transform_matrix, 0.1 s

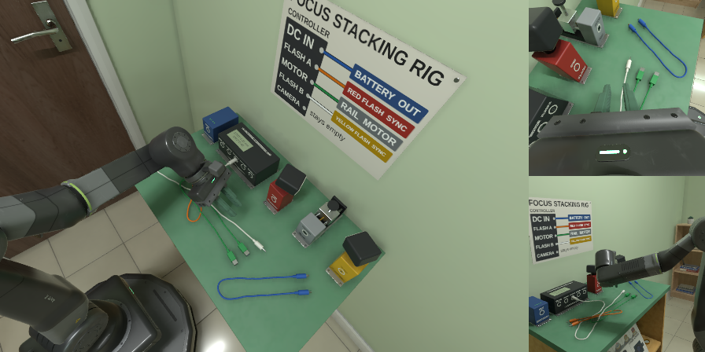R 515 -86 86, 24 -66 -71, -94 -34 0, 22. Base. Camera 303 -316 701, 46 33 -82, 70 -71 10
matrix: 0.244 -0.940 0.239 0.515 -0.668 -0.341 -0.662 -0.086 0.703 0.002 -0.711 0.086; gripper: 0.022
base: 0.000 0.000 0.000

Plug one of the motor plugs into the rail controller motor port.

matrix: 0.129 -0.984 0.126 0.502 -0.699 -0.180 -0.692 -0.108 0.703 0.002 -0.711 0.080
